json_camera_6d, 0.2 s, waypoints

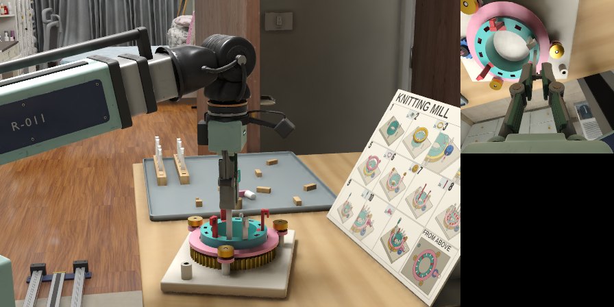R -3 72 1105, 1 97 25, -15 25 -96, 12. Base. Camera 479, -1 -97 -24
{"arm": {"position": [-0.003, 0.072, 1.105], "rotation": [0.989, 0.026, -0.149, -0.150, 0.247, -0.957], "gripper": 0.012}, "base": [0.000, 0.000, 0.000]}

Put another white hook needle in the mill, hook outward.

{"arm": {"position": [-0.003, 0.083, 1.108], "rotation": [0.989, 0.027, -0.142, -0.144, 0.249, -0.958], "gripper": 0.000}, "base": [0.000, 0.000, 0.001]}
